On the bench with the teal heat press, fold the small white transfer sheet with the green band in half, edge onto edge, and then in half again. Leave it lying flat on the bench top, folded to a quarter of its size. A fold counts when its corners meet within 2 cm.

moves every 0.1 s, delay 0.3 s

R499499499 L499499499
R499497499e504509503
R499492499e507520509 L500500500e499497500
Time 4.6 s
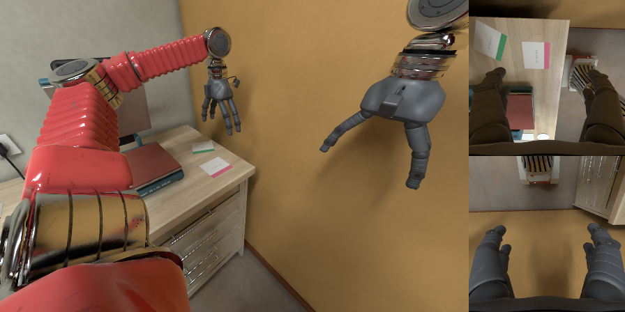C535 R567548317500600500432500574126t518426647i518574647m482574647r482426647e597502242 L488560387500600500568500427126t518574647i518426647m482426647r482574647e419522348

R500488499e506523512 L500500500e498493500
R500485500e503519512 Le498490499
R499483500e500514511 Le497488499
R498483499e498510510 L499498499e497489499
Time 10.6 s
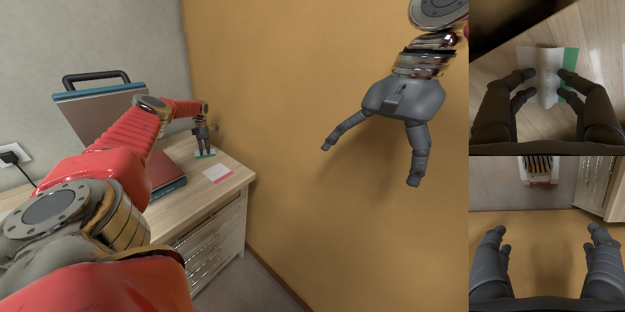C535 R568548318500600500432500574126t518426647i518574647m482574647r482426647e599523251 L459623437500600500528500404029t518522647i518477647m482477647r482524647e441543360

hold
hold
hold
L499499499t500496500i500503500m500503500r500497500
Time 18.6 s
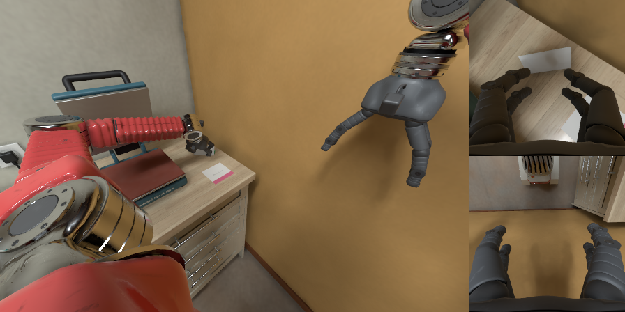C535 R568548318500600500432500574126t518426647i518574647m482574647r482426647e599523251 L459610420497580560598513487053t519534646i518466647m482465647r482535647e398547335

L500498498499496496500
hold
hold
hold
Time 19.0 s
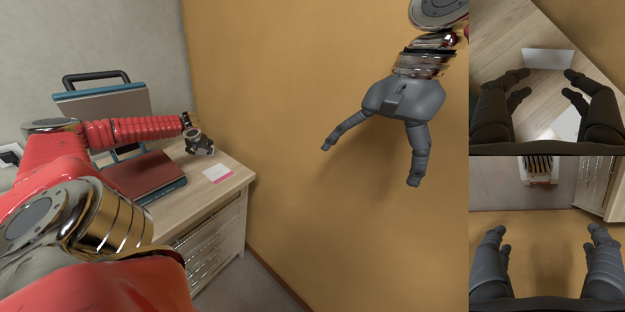C535 R568548318500600500432500574126t518426647i518574647m482574647r482426647e599523251 L459610419499582557600501501053t519534646i518466647m482465647r482535647e397548334

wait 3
L499504506500501500500
L499509513
L499512516500502500500
L499511516500502500500
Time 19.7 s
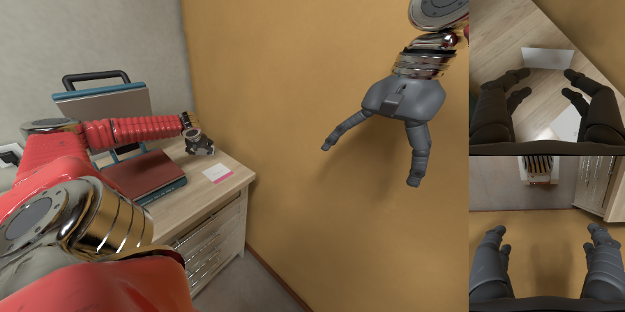C535 R568548318500600500432500574126t518426647i518574647m482574647r482426647e599523251 L459610419499582557600500501053t519534646i518466647m482465647r482535647e397548334

L499506515
L499503514
L500502513
L500503512499500500500
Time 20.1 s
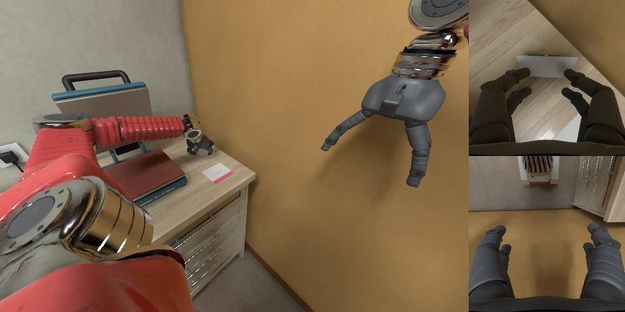C535 R568548318500600500432500574126t518426647i518574647m482574647r482426647e599523251 L459615426501582557600500499053t519534646i518466647m482465647r482535647e400547337

L500502510494501500500
L499501509488500500500
L500500508484500501500
L500501508483500501500
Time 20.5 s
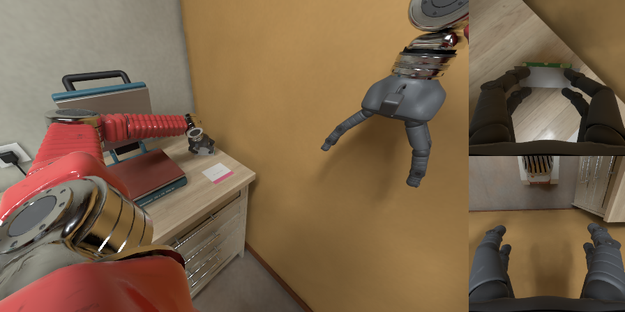C535 R568548318500600500432500574126t518426647i518574647m482574647r482426647e599523251 L459617432501583556600500499053t519534646i518466647m482465647r482535647e404545341

L500502508483500500500
L499503507483500500500
L499504506483500501500
L500504506484500501500
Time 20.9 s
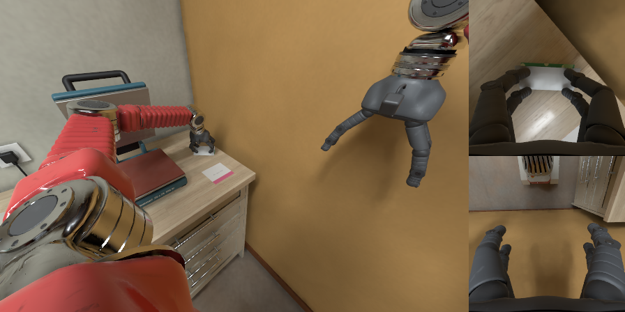C535 R568548318500600500432500574126t518426647i518574647m482574647r482426647e599523251 L459618435500593536600500498052t519534646i518466647m482465647r482535647e413542347

L501504505485500500500
L500504505486500500500
L500504503490500500500
L500506501
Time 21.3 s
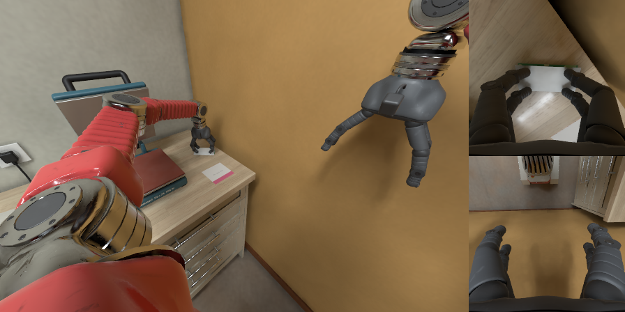C535 R568548318500600500432500574126t518426647i518574647m482574647r482426647e599523251 L459621437500599512600500498052t519534646i518466647m482465647r482535647e427541355

L498504500
L498502499
Lr500499500
hold
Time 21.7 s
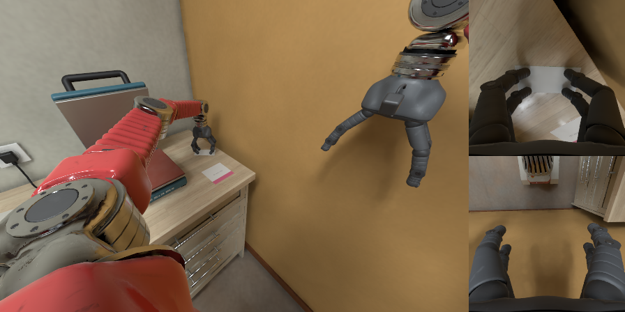C535 R568548318500600500432500574126t518426647i518574647m482574647r482426647e599523251 L459623438500600500600500498053t519534646i518466646m482465646r482535647e442545360

Lt500498500i500501500m500502500
Lt500485500i500513500m500512500r500487500
hold
Li500513500m500512500r500487500
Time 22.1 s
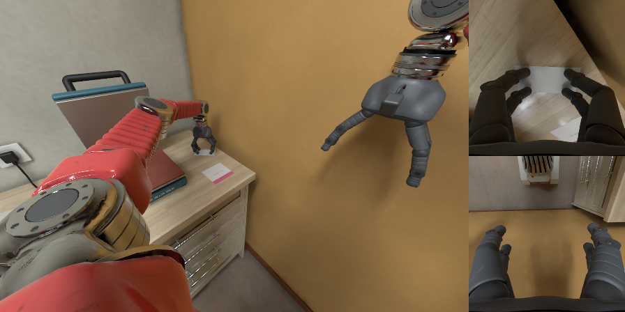C535 R568548318500600500432500574126t518426647i518574647m482574647r482426647e599523251 L459623438500600500600500498053t519534646i518466646m482465646r482535646e442545360

Li500508500m500508500r500492500
hold
hold
hold
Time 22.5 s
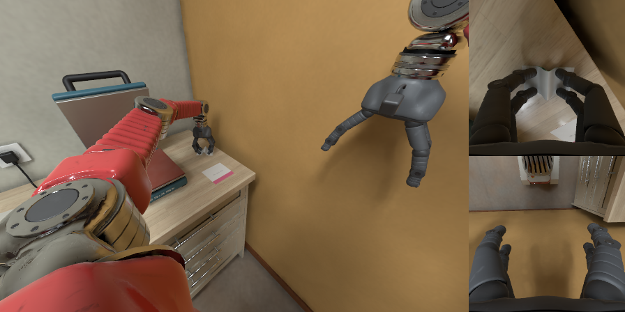C535 R568548318500600500432500574126t518426647i518574647m482574647r482426647e599523251 L459623438500600500600500498027t519520646i518477646m482477646r482524646e442545360

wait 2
L498500500t500499500i500501500m500501500
L498498500t500496500i500504500m500504500r500496500
L499496500
L499495500t500496500i500504500m500504500r500495500
L499495499t500496500i500504500m500504500r500496500
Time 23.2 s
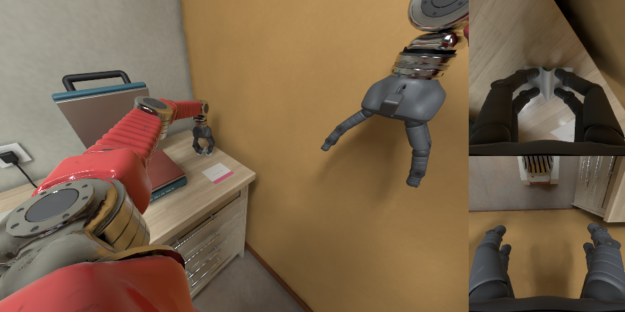C535 R568548318500600500432500574126t518426647i518574647m482574647r482426647e599523251 L459623438500600500600500498022t519519646i518480646m482481646r482521646e442545360

L499495499t500496500i500504500m500504500r500496500
L499494499t500496500i500504500m500504500r500495500
L499494500t500496500i500505500m500504500r500495500
L499493500m500504500r500495500
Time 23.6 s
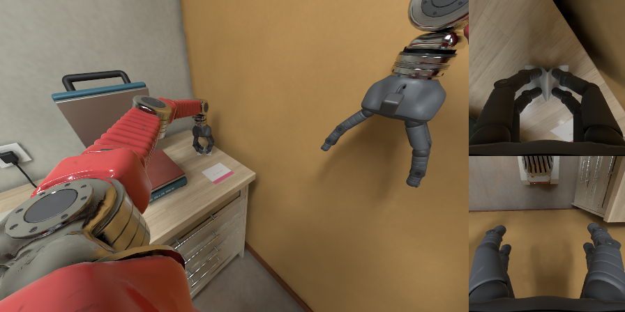C535 R568548318500600500432500574126t518426647i518574647m482574647r482426647e599523251 L459622438500600501600500498013t519514646i518485646m482485646r482516647e441544360

L500493500t500497499i500505498m500505498r500495498
L500493499t500494498i500510496m500511496r500490496
L499492499t500491496i500514494m500514494r500487494
L499491499
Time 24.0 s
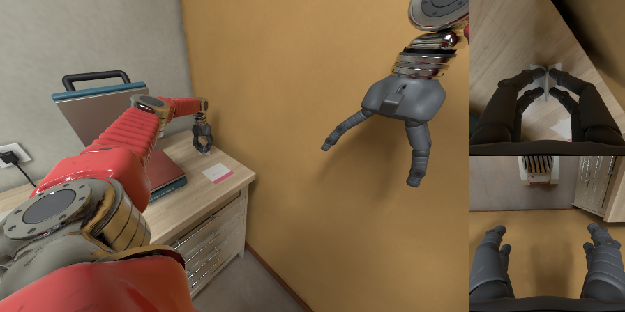C535 R568548318500600500432500574126t518426647i518574647m482574647r482426647e599523251 L459619438500600501600500498005t519510646i518489647m482488647r482512647e441543359

L499490499m500510496
L499489499i500510496
L499489500
L500492500m500509496r500491496
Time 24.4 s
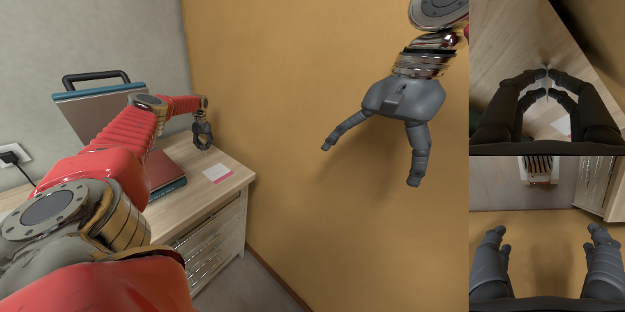C535 R568548318500600500432500574126t518426647i518574647m482574647r482426647e599523251 L459617438500600501600500498000t519508645i518492645m482492645r482508645e440542359

Lt500494497i500509496
hold
L499499499t500494498m500508497r500491497
L499499498499500500500
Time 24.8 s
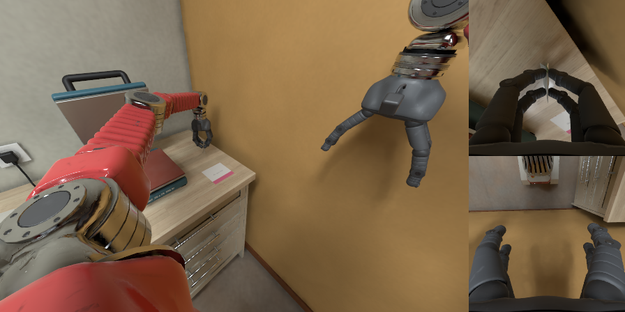C535 R568548318500600500432500574126t518426647i518574647m482574647r482426647e599523251 L459613438500600501600500498000t519508645i518492645m482492645r482508645e439541359

L501498495498503499500m500509496r500491496
L503498490496508499500m500509496r500491496
L505497484494513498500t500495498i500507497m500507497r500493497
L506497480493516497500t500496498i500506498m500506498r500495498
L507497478492518496500i500505498m500505498r500496498
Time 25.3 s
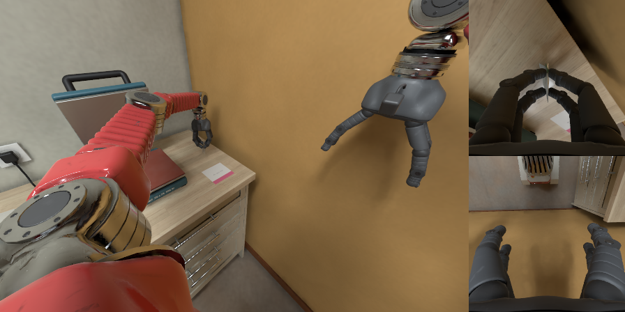C535 R568548318500600500432500574126t518426647i518574647m482574647r482426647e599523251 L459613437501600499600499497000t519508646i518492645m482492645r482508646e439541359

L507498478491518497500t500497499i500504499m500504499r500496499
L508498478491518497500t500498499r500497499
L509497478491518497500m500503499e501497500
L507497477491518497500i500503499
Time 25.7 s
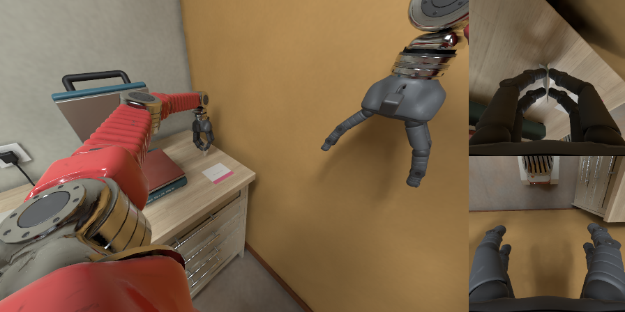C535 R568548318500600500432500574126t518426647i518574647m482574647r482426647e599523251 L462613430503599489597494475000t519508646i518492646m482492645r482508646e437540358

L507497477491518497500t500498499i500502499m500502499r500498499
L507498478491518496500t500498500
L508498478491518496500m500501500
L508497478491518497500
